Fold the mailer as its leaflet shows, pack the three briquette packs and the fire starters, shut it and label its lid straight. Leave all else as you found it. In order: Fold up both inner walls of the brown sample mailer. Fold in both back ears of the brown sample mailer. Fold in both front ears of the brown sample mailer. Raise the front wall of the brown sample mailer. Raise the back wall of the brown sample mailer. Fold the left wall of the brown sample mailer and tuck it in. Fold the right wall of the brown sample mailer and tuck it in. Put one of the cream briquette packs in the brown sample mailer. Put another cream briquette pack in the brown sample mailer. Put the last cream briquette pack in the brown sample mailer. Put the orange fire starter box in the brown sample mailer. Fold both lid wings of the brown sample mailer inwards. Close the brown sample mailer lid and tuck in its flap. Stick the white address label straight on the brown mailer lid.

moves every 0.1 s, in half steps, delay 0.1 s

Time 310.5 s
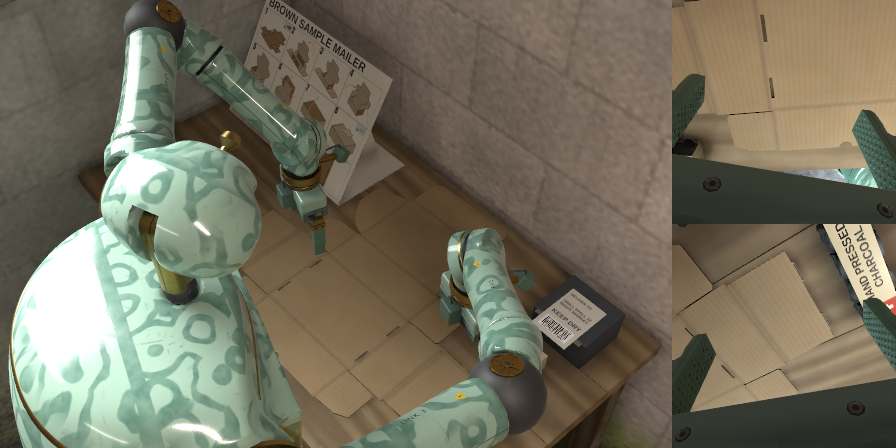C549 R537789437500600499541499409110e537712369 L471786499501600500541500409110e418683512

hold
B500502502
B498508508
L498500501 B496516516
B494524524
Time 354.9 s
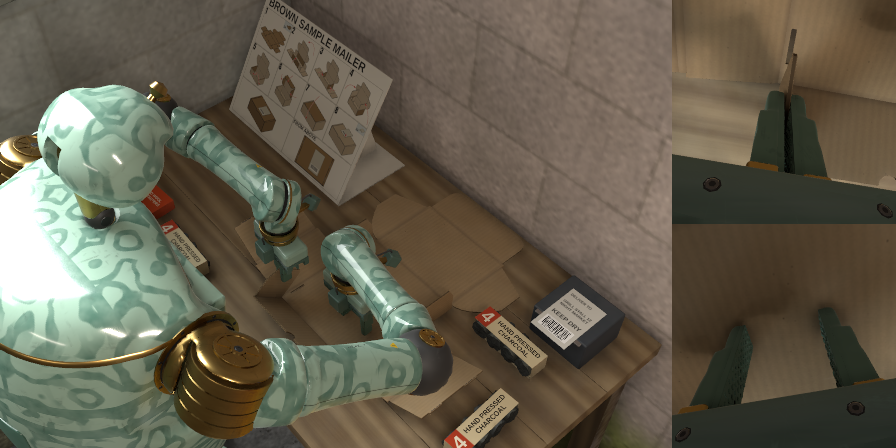C549 R491823472504600503566500425050e516752405 L460807490497600504559505419003e404743530

L526562510494518489505
L511560499492514490500
L497558494
L491548492
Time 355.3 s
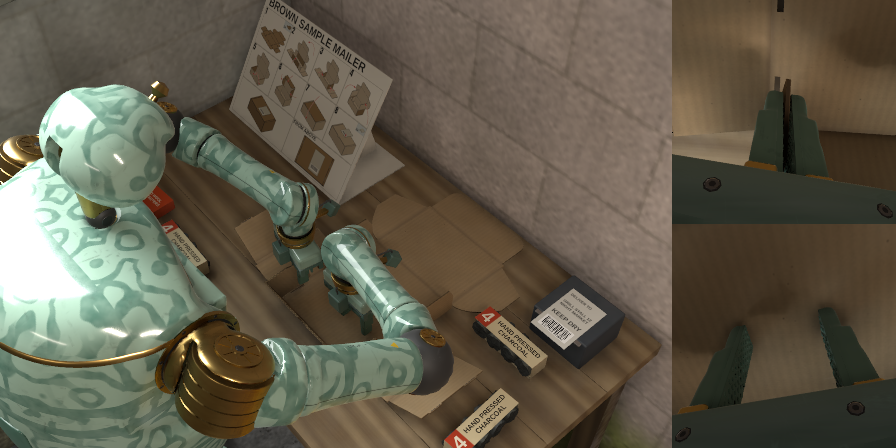C549 R491823472503600503566500425050e517752405 L467815493500600504550503413004e405748527

L490538491
L491532489
L491528489
L492530490
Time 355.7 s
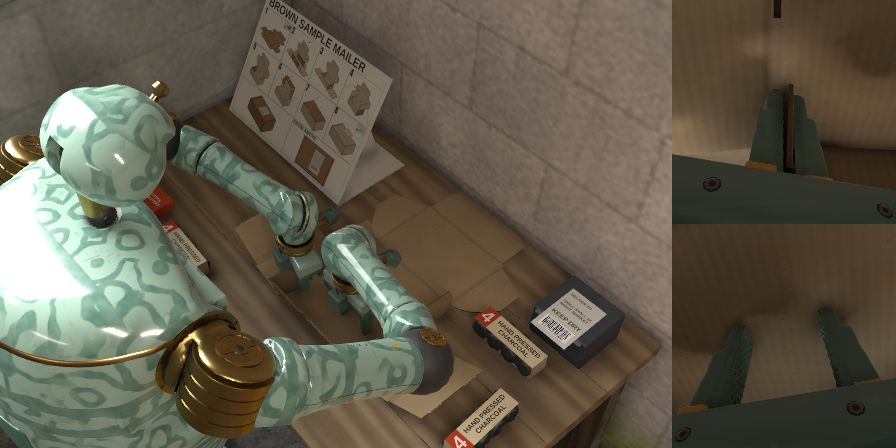C549 R491823472503600503566500425050e517752405 L467820493501600504549503413003e405750526

L492532490
L492528490
hold
L494518489494500497505
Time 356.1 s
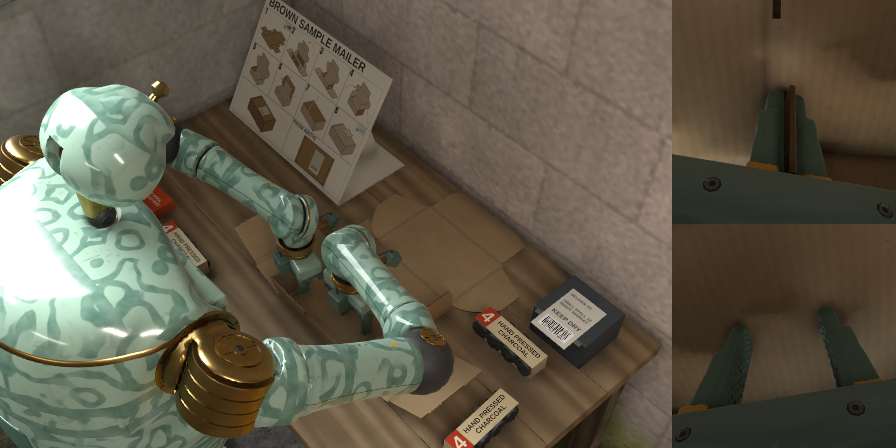C549 R491823472503600503566500425050e517752405 L466822493501600503549502413003e404752525

hold
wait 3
R510490495499500501497 L494520492494500497507
R527468492 L495522493
R557450487499504501497 L497524494
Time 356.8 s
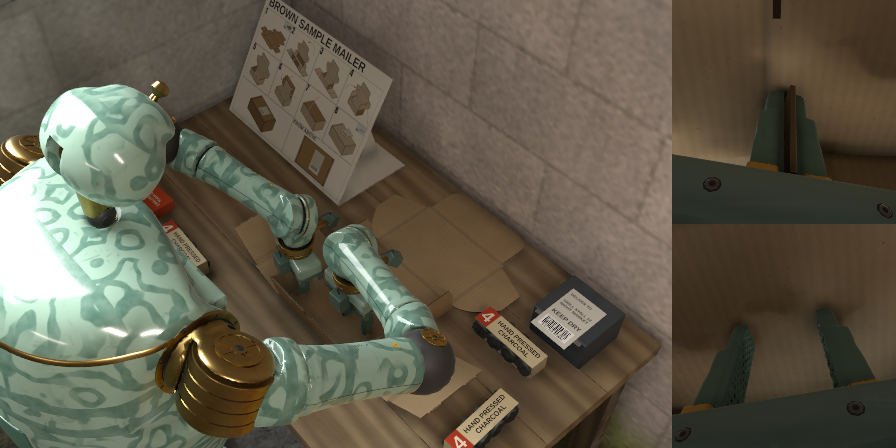C549 R493822472503600502566500425047e517751405 L466822493501600502549501413003e404752525

R581450479497506503500 L498524496
R596466466496504504497
R596480463
R589492486496500504497
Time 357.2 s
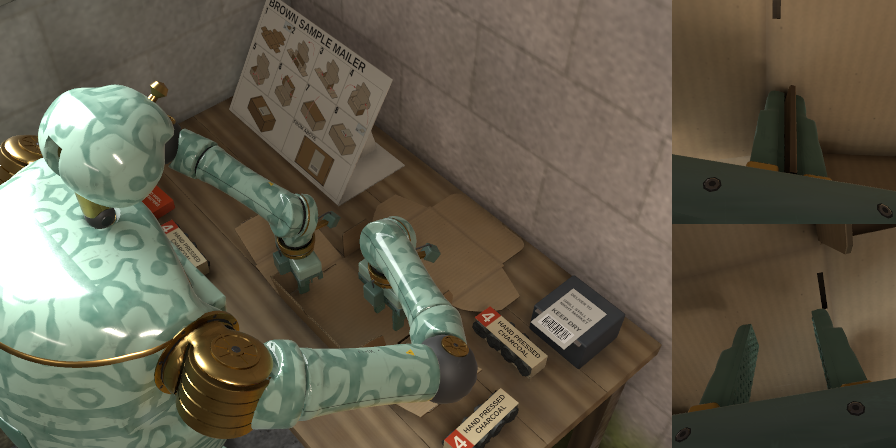C549 R509813466501600501564500423041e523745398 L466822493501600502549501413003e404752525

R580496516495500506500
R570500539495500506500 L498524496497500497500
R563500547495500506500
R552500544496500504500
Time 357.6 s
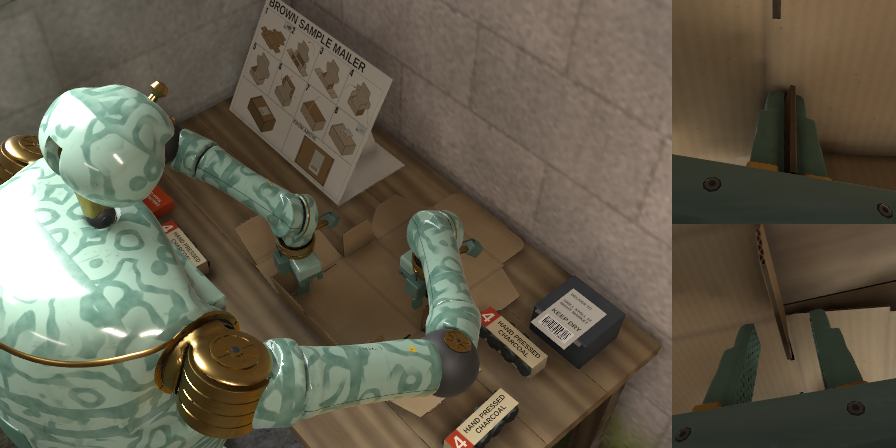C549 R525812470496600497564500423038e524742399 L466822493501600502549501413003e404752525

R541500535497500503500
R524502522499500501497
hold
hold
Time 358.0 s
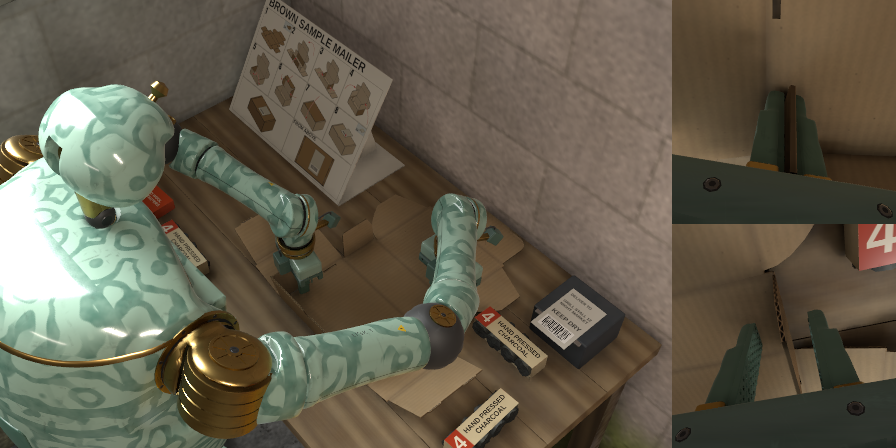C549 R532812476493600495564501423035e520742409 L466822493501600502548501413003e404752525

hold
hold
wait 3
R503502503
hold
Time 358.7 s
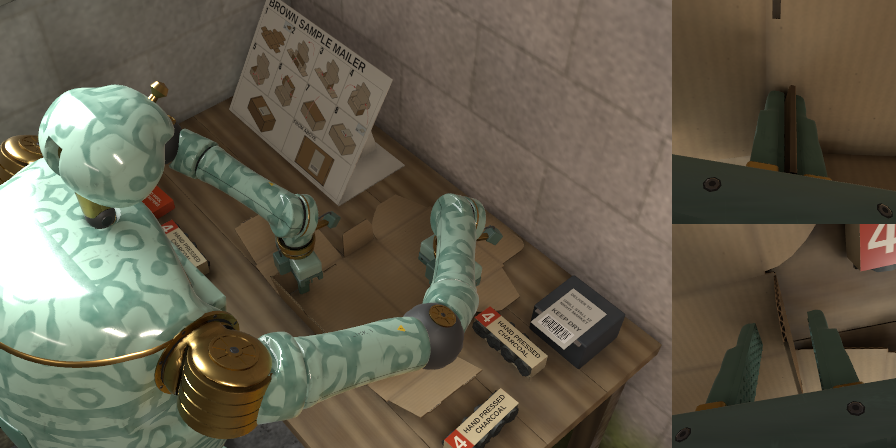C549 R532812476494600496564500423035e520742409 L466822493501600502548501413003e404752525

hold
hold
R501502501500500500465
hold
hold
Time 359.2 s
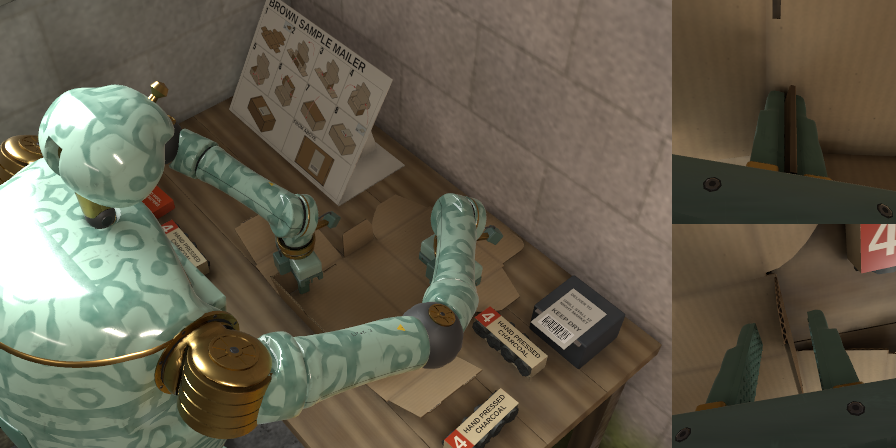C549 R533812476494600496564501423030e520742410 L467822493501600502548501413003e404752525

hold
hold
hold
R503500500499500499505
R501498499500500497500
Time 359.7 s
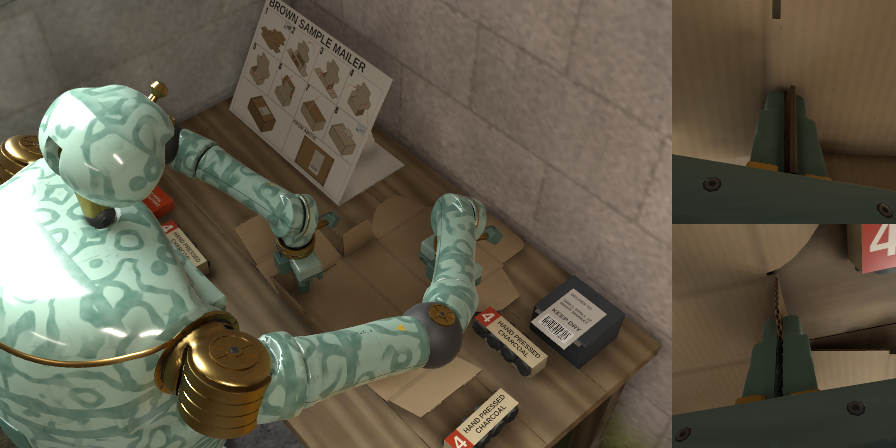C549 R533812476494600496564501423002e519742410 L467822493501600502548501413003e404752525

R494490492508500488500
R486480482516500479500
R478476474519498476500
R470480473520498478500
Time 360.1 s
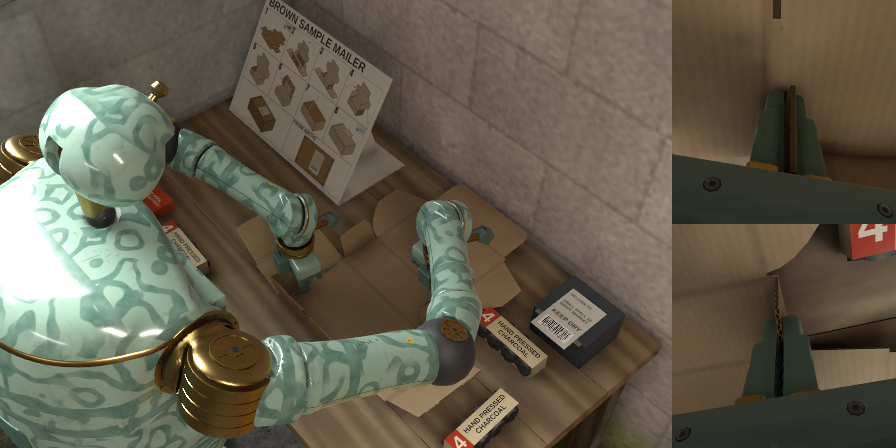C549 R531810474506600504563499422002e523741403 L467822493502600501547500412003e404752525

R462486473520498478500
R455492472519498479500
R449500476510502483500
R444510479502510489505
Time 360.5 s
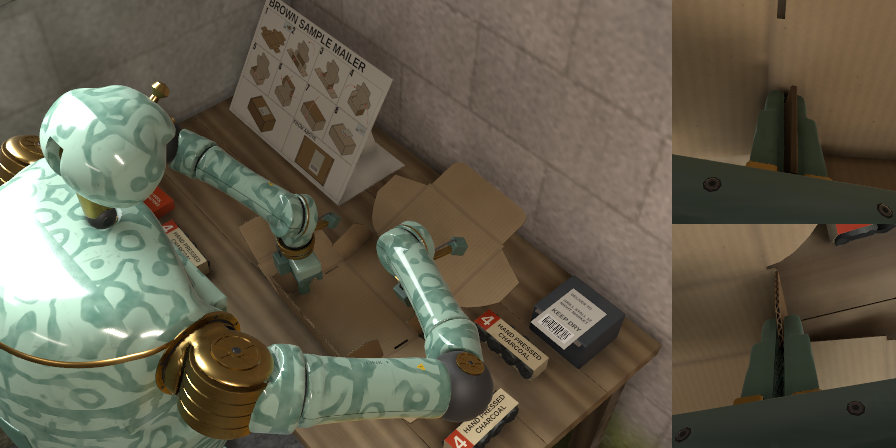C549 R525807467526595518561498421003e527741389 L467822493502600502547501412003e404752525

R443520483498518496505
R443530486499522501500
R444546487500522508500
R450560490504524514505 L499524499497498497507
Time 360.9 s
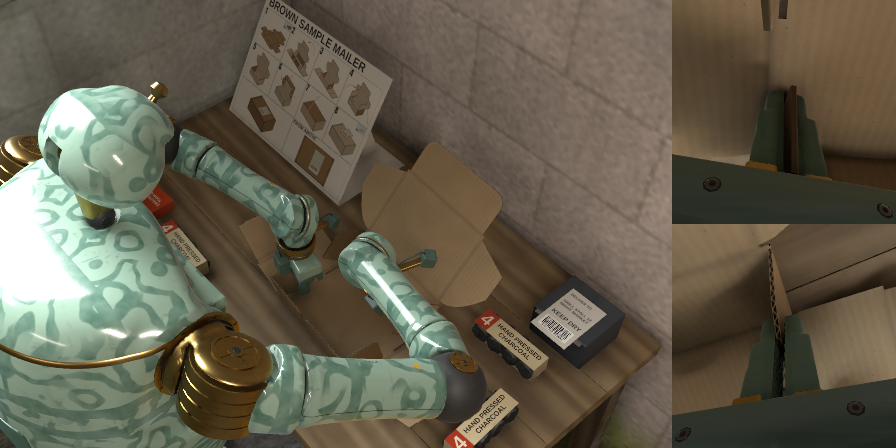C549 R516808463537592514548494413005e526744391 L467822493501600502547501412003e404752525

R460566493505520515505
R472564499506512514500
R485558502
R495550506 L497524500499498499500
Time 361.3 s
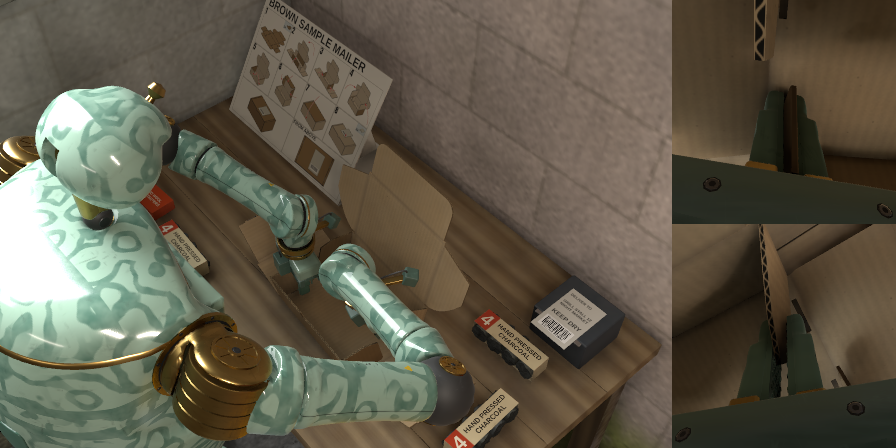C549 R509815461537592511535497407006e523749392 L467822493501600502548501412003e404752525

R500542508
R502528507502498507505
R503522506
R503524506 L497524500
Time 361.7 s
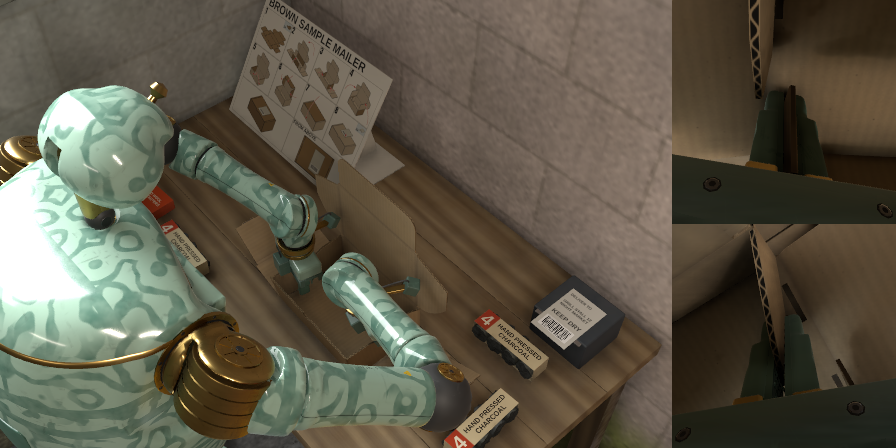C549 R509820461533594512536500407004e522752391 L467822493501600502548501413003e404752525

R503528506
R502528504
R503528503
R502530504
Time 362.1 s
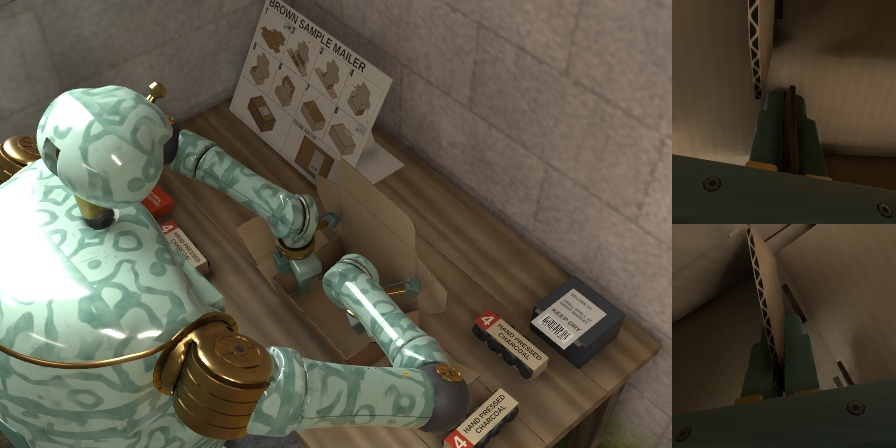C549 R509821461533594512535500407004e521752391 L467822493501600502548501412003e404752525

R502530504500496503505
hold
R503528503
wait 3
L499510499500500500519
L499494499
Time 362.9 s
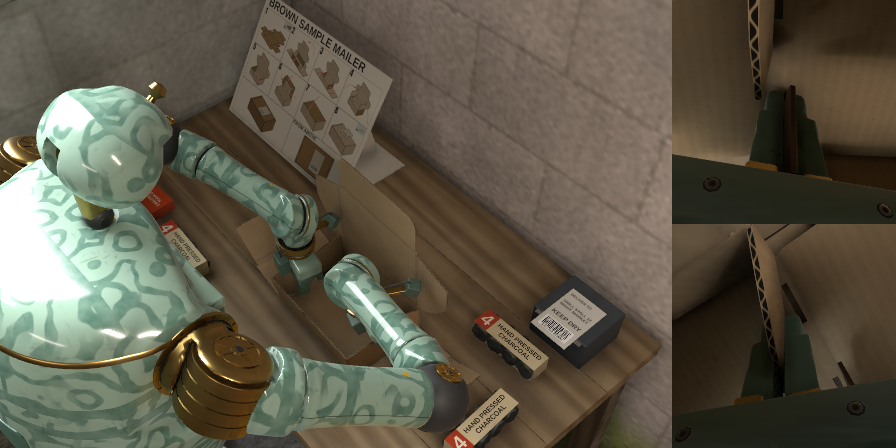C549 R509821461532594512536500407003e521753392 L467822493501600502548501412003e404752525

L497478497500498497500
L499464501502494489500
L497456503506492484500
L496456502511492483500
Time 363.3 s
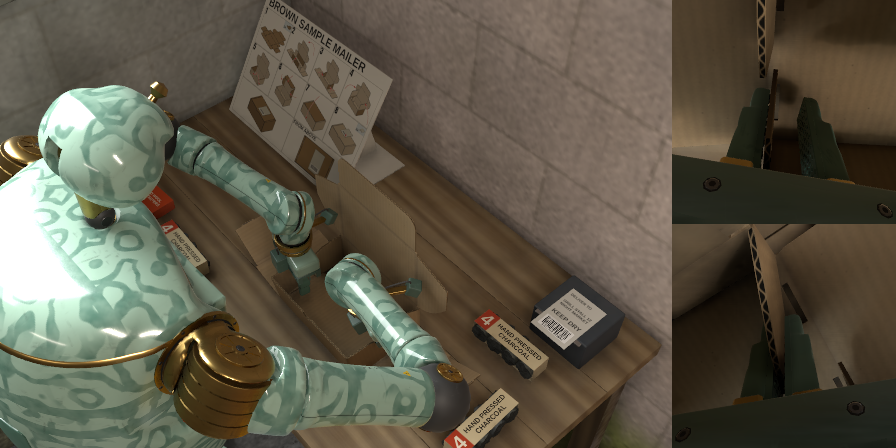C549 R509822462531594512537499407004e521752391 L466818492504600503550501413022e403750527

L497462500512492484500
L497470500511494488500
L499484501505496494500
hold
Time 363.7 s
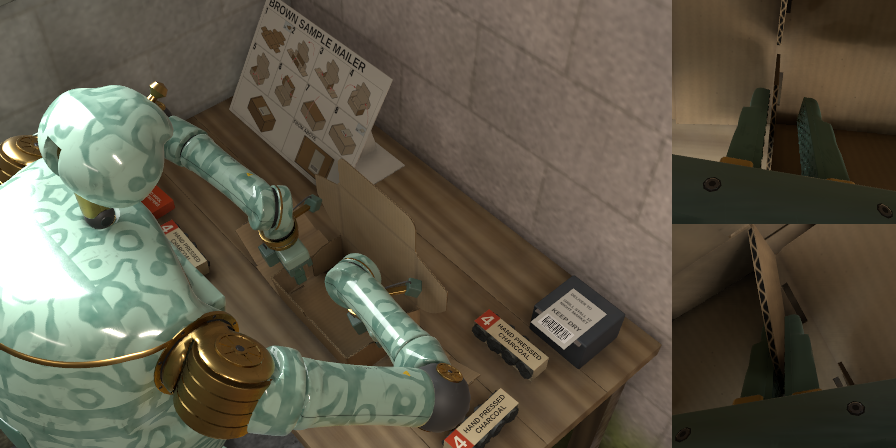C549 R509822462531594512537499407004e521752391 L465810492515598512555502416022e400747530

hold
hold
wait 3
L503504503
hold
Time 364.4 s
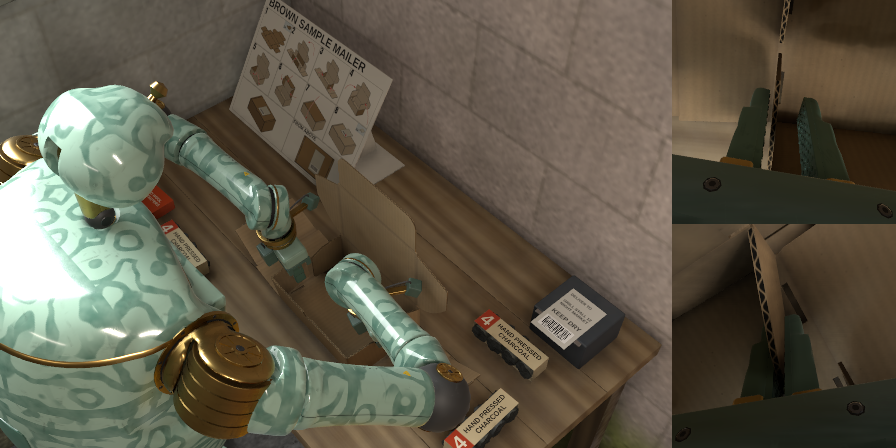C549 R509822462531594512537499407004e521752391 L464809492515598512555502417022e400746530

hold
hold
R503526503503500497506 L501502501500500500497
L501502501500500500497
L501502501500500500497
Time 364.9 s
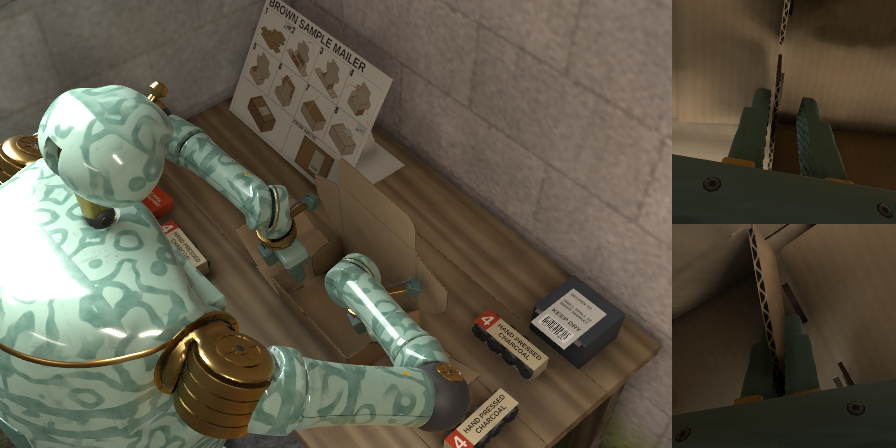C549 R509822462531594511537499407004e521752392 L465809492516598512555502417019e400747530

L501502501500500500497
L501502501500500500497
L501502501499500501497
L501500501499500501497
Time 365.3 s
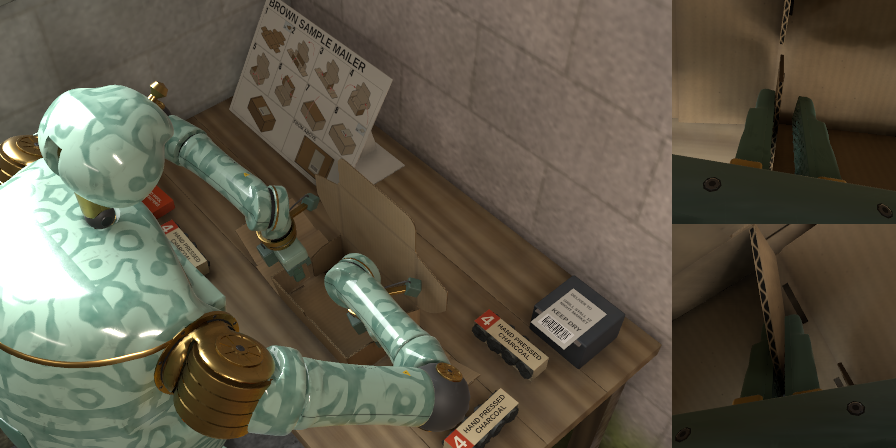C549 R509822462531594511537499407004e521753392 L465809492516598512555502417013e400747530

L504500501500500500497
L504500501500500500497
L501502501
L501502501500500500497
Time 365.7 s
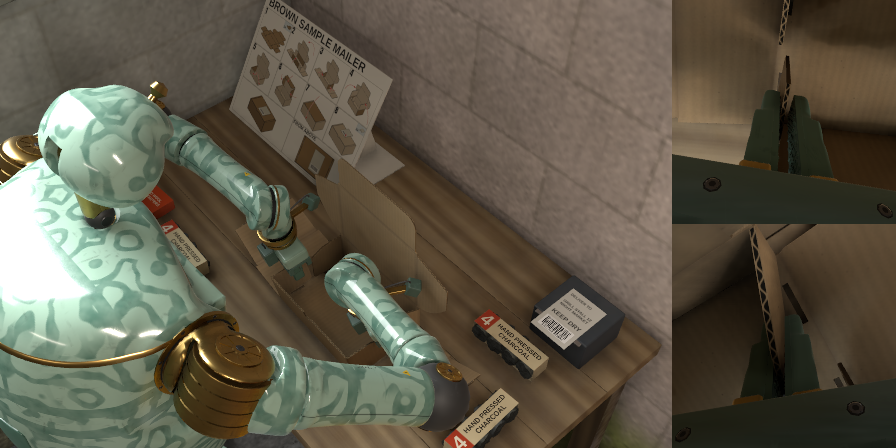C549 R509822462531594511537499407004e521753392 L465809492515598512555502417008e400747530

hold
L501502501500500500497
hold
R503524500501500501500 L503502500
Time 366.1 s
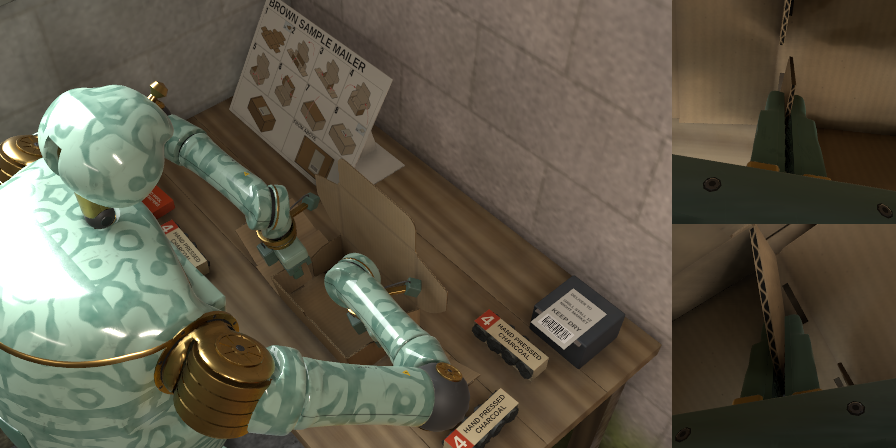C549 R509822462531594511536499407004e521753392 L465809493516598512555501417002e400747530

R503522500499502507500 L503502500499498504506
R504522498498502511500 L503504500496498507500
R501522499498500514500e501496499 L504506501493498510500
R501520499498498511500e501496499 L506508503492500512500
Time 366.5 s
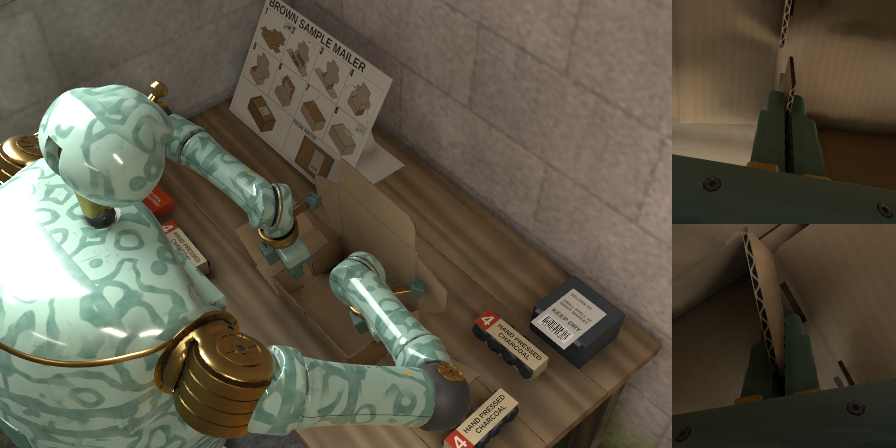C549 R508822461526596510535500406003e521752391 L465809493513599510555501417002e400746530

R501518499 L509510505489500515500
R500520497 L507510507488498516500
R501522496497500503500 L507510507489498515500
R501524496499500501500 L507508504493500510500
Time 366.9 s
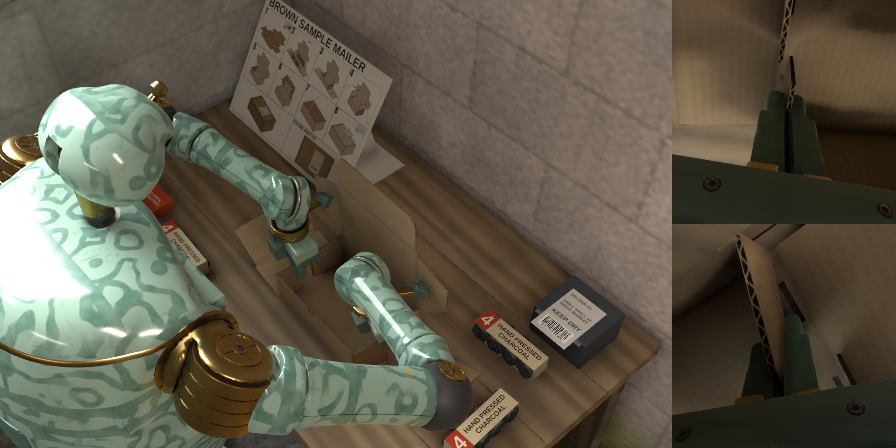C549 R508823461524597510535501406003e522751391 L466811494503600502556500417003e403746529

R500524494500500497500 L506506503496500507500
R500524494501498493500
R500524494502498489500
R500524494502498489500
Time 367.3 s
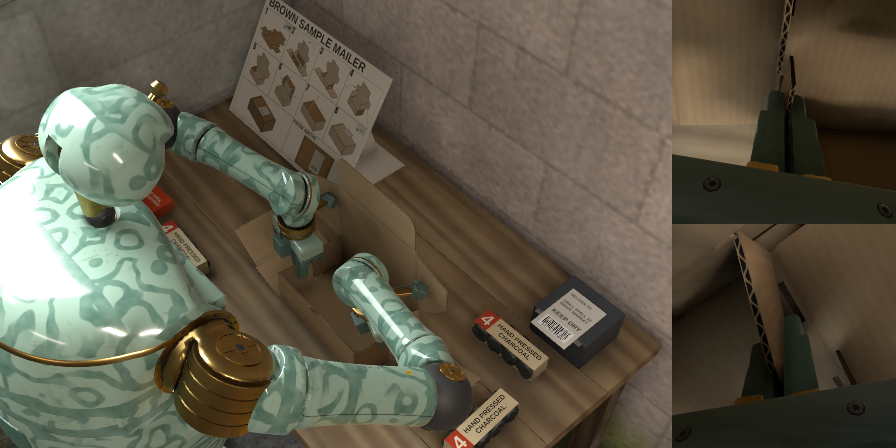C549 R508823461526596511535501406003e522751391 L466811494499600499555500417002e405745528

R500524494501498490500
hold
hold
R500526494501498496507 L501500501499500501527
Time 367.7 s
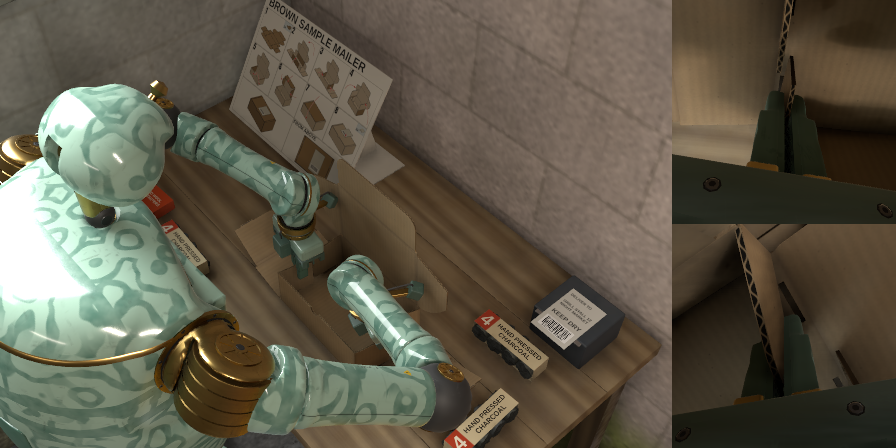C549 R508823461529595512535501406003e522752391 L466811494499600499555500417002e405745528

L501494501
R500526494501500496500 L502474504503496497500
L505454510507490493500
L517440523511488488500
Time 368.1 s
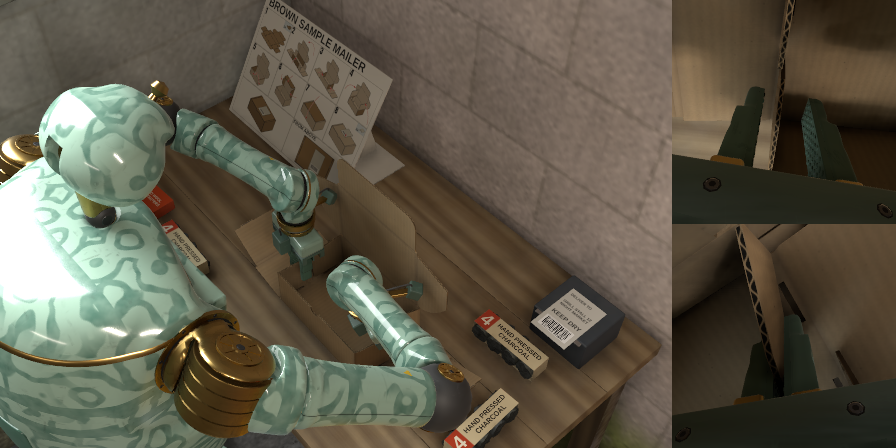C549 R508823461530595512536501407003e522752391 L467808494500600499557500418029e405744529

L529440534512488484500
L543464542511492485500
L547492546509496490500e507506495
L543504542507500493500
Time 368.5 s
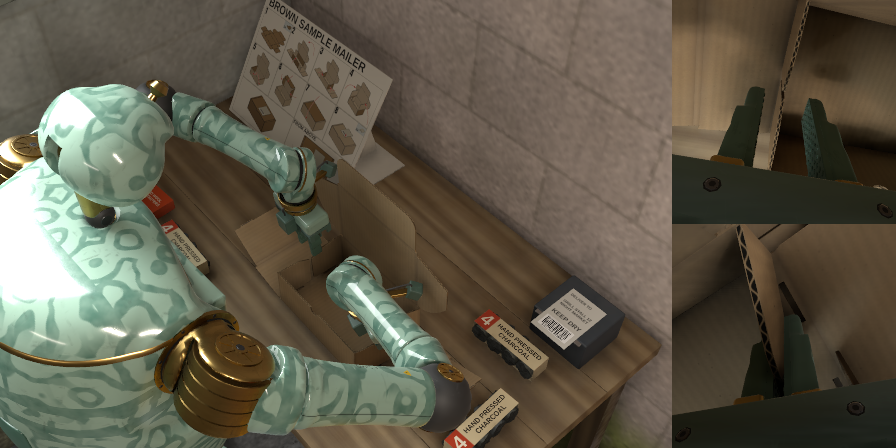C549 R508823461530595512536500407003e521752391 L473798502510599507562500422029e404738532

L531504534504500496500
L526502531
L518502530501500499500
L497500536
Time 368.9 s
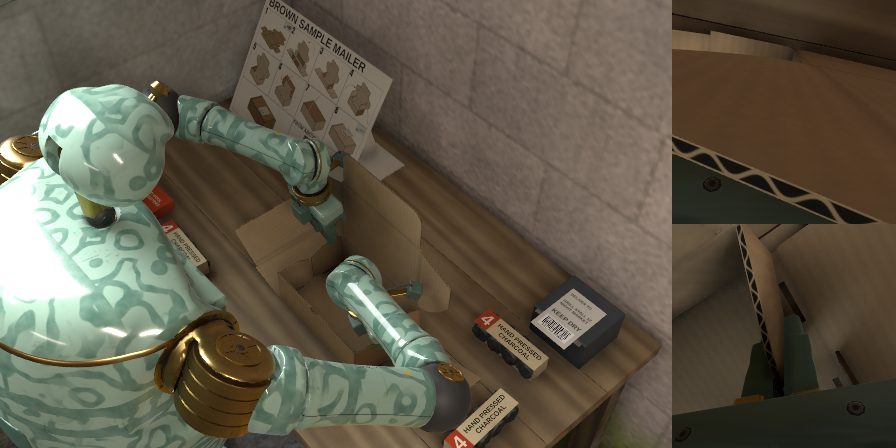C549 R508823461530595512536500407003e522752391 L479799509512599510563500422029e406739530

L476500541
L460500544497500500500
L448498545494500503500
L426496549489500503500
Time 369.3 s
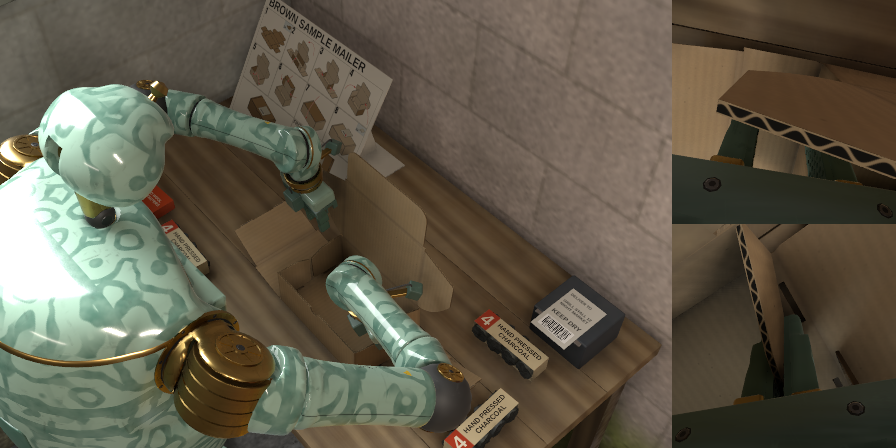C549 R508823461530595512536500407003e522752391 L473799517513599509562499422029e400739533

L406492550485500505500
L395494553483500506500
L396496554483500506500
L415516555486500503500
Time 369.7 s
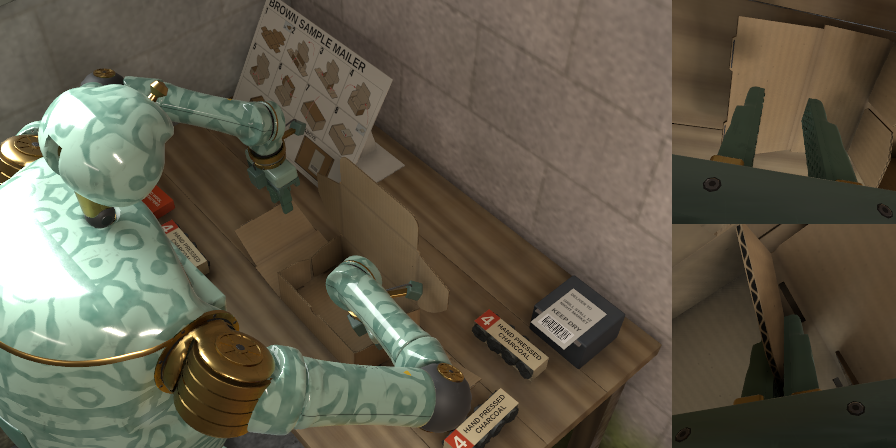C549 R508823461530595512536500407003e522752391 L454797528510599500562494422029e381736538

L436534553
L455540546497500500500
L472532534
L485518519
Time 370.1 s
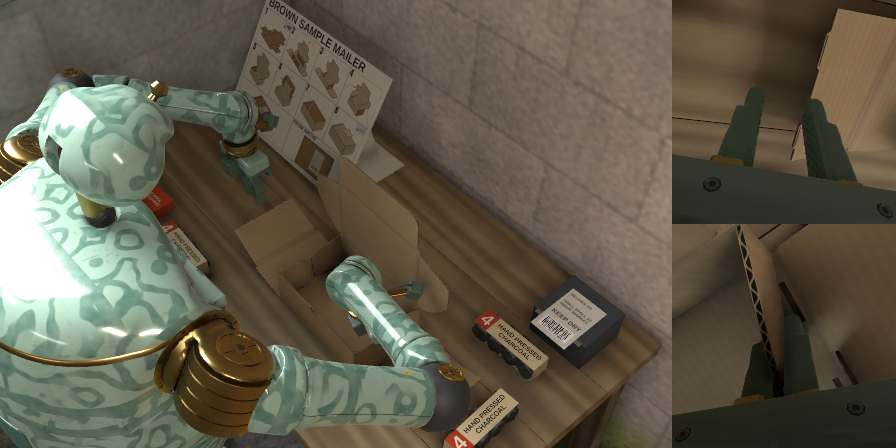C549 R508823461530595512536500407003e522752391 L441803538510599495562490422029e366736538

hold
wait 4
L501500499
hold
hold
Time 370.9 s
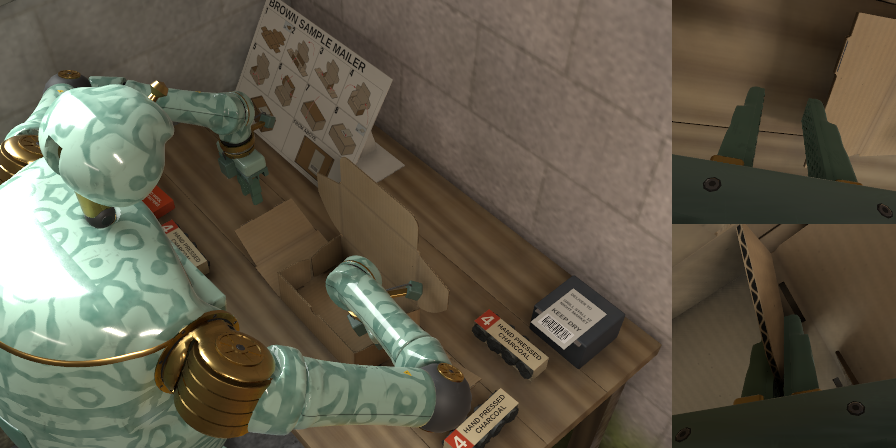C549 R508823461530595512536500407003e522752391 L440805539510599495562490422029e364736538

hold
R500528494500500500504 L503528500494500497500
R500528494499500501500 L504554496490500493500
L511560488485500489500
L517542481482500484500
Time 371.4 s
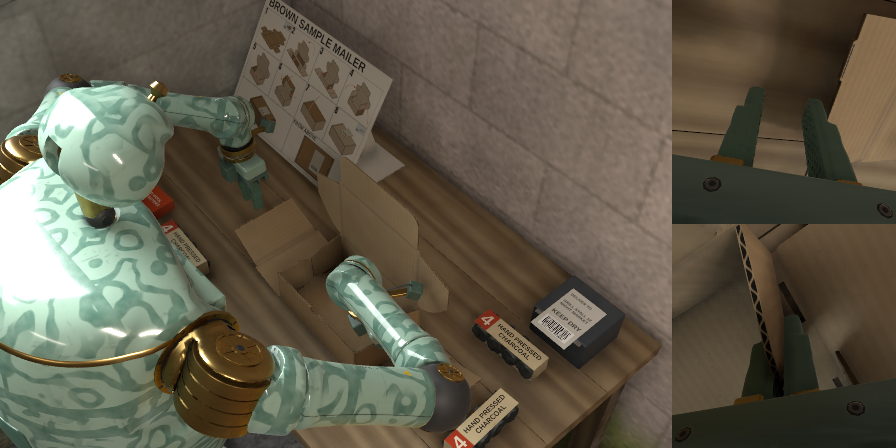C549 R508822461530595512536500407003e521752391 L440810539512599492562486423029e365739537

L524512471476500481500
L528484466474500479500
L532460462471500476500
L536448457471500476500
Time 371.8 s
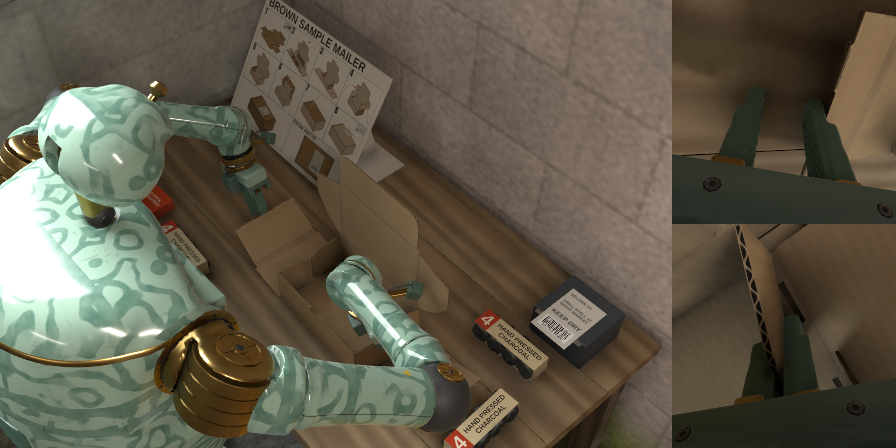C549 R508822461530595512535500407003e522752391 L444814534524594477559467426029e363742536

L539442454474500479500
L542442451478500483500
L546448447487500491500
L548454444493500496500
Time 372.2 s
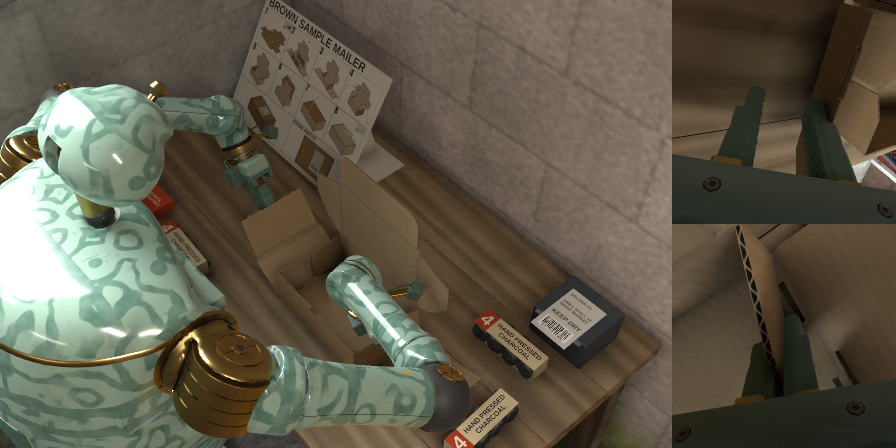C549 R508822461530595512535500407003e522752391 L451802525538584460552445434029e362742536

L550466442
L550474442
L545482444500500500500
L541490448
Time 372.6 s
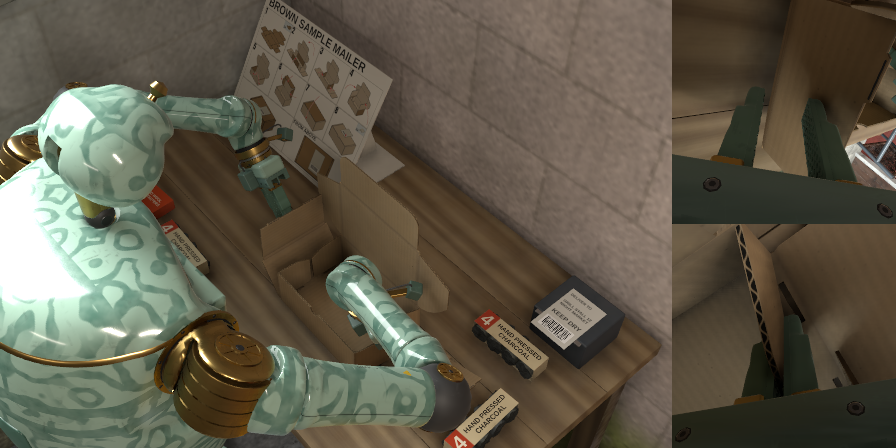C549 R508823461530595512535500406003e522752391 L461794513539582458551443436029e368742536

L535502459
L531510466
L526520472
L520528475
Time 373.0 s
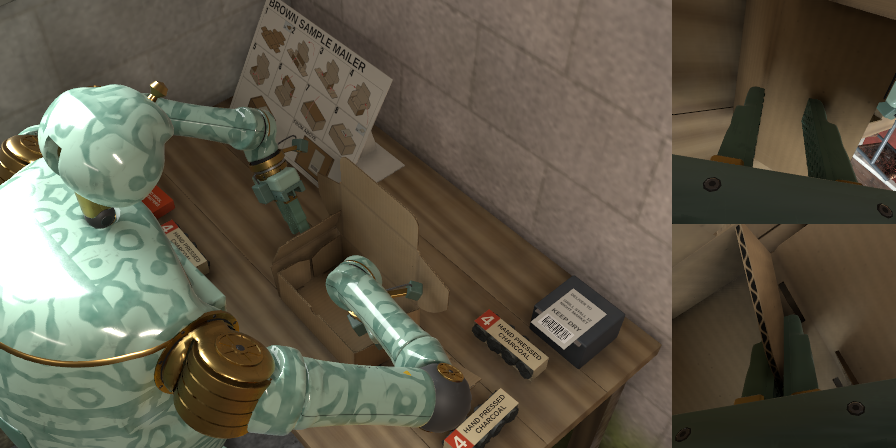C549 R508823461530595512535500406003e522752391 L469794504539582458551442436030e376744536

L515536484
L512540490
L514538494504500504500
L517536494509500508500
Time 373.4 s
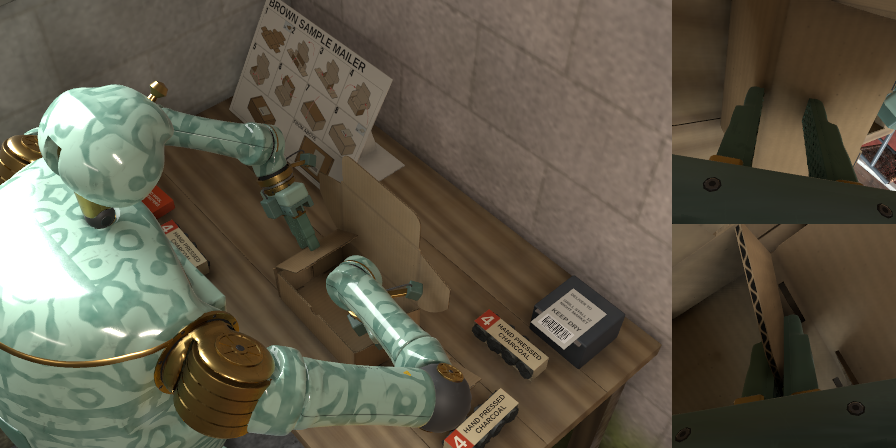C549 R508822461530595512535500406003e522752391 L472799500540581457551442437030e380748534

L515540495518500513500
L513546501528500520500
L510552504534500523500
R506504503 L506504503497500500500
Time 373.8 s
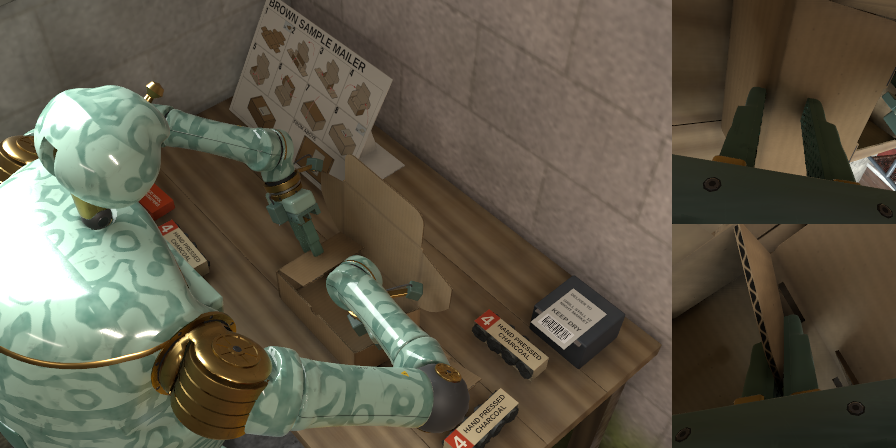C549 R508822461530595512535500406003e521752391 L473800498532588465556453432028e386746534

L504502504488500492500
L504504504
hold
hold
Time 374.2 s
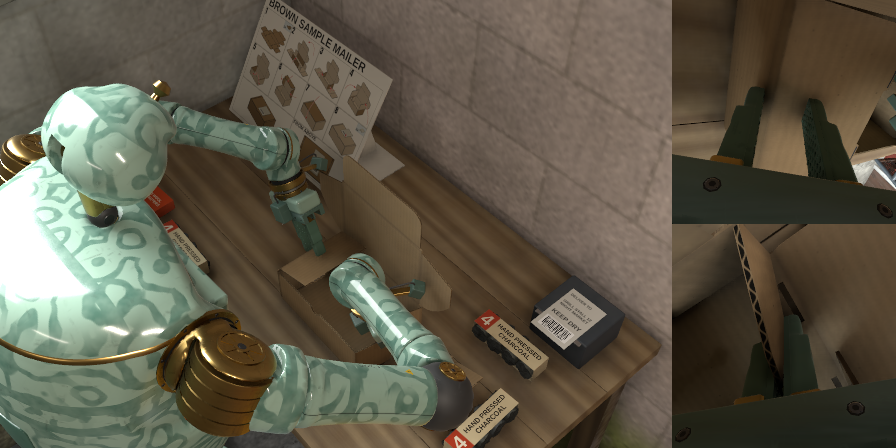C549 R509822462529595511535500406003e522752391 L474800499531589465556454432030e387746534

R500508500 L500508503501500496512
R500512500 L499512507503500494500
R500514500 L497520506501500496500
R500516500 L499522504
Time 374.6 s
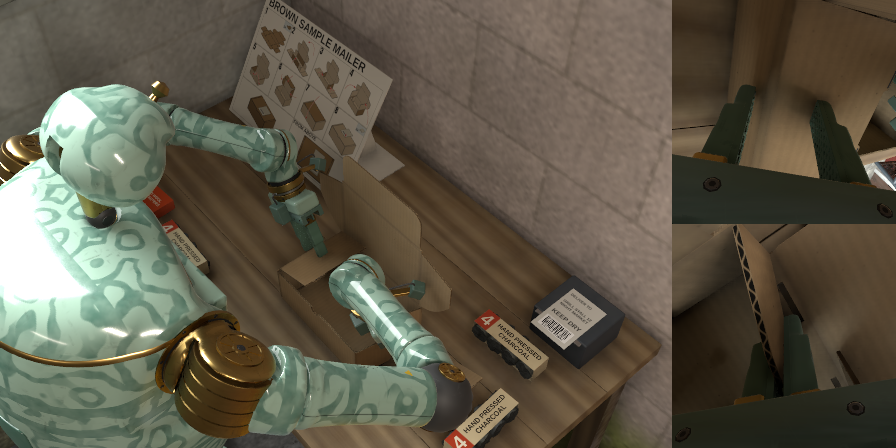C549 R509822461529595511536500407003e522752391 L474801499533588466555453431042e386746534

R500518500 L500526503503500503500
R500520500 L503528500509500505500
R500520500500502500500 L506530497517498510500
L505530494526498516500
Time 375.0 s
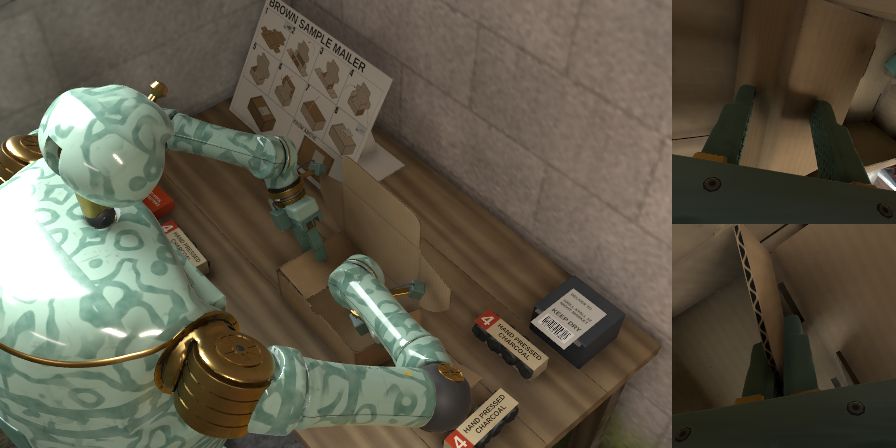C549 R509822461530595511536500407003e522752391 L474805499533589468555455430042e387748533

L507528495532498515500
L504526498533498511500
L503518500523498507500
hold
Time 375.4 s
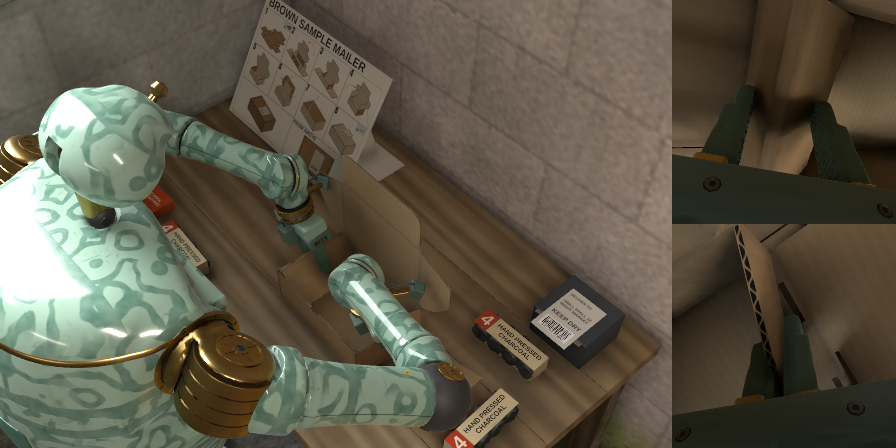C549 R509822461530595511535500406003e521752391 L475810498524596487560475424042e395748531

hold
hold
R500522500 L503510506511498502500
R500524500 L505518510523498502500
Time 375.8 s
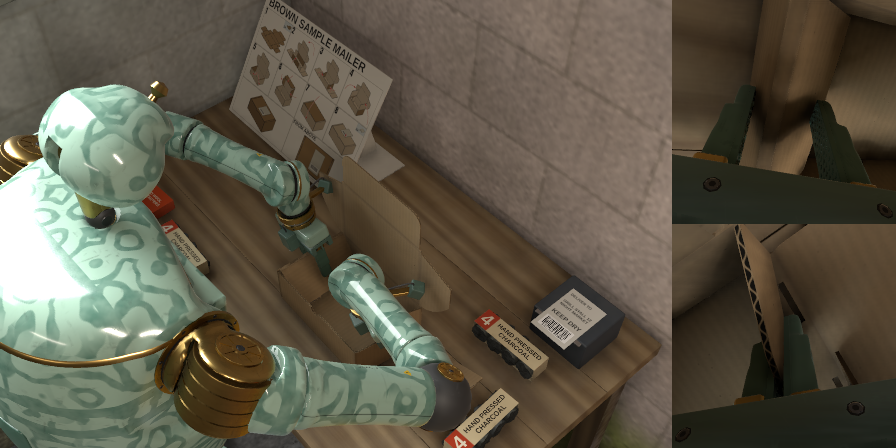C549 R509822461530595511535500406003e522752391 L475811498523597491561479423042e397748530

L503524514527498503500
L499524518527498503500
L495522523523500502500
R501524499 L491518524517500502500
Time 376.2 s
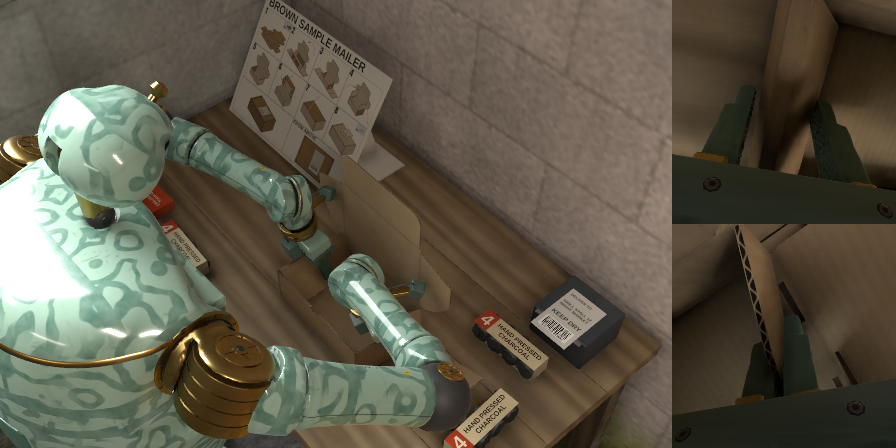C549 R509822462530595511535500406003e521752391 L475815500521597508562493422042e401749528

L488512525514500505500
R504524496 L488506522513500506500
L490502517
R505524494 L490504517
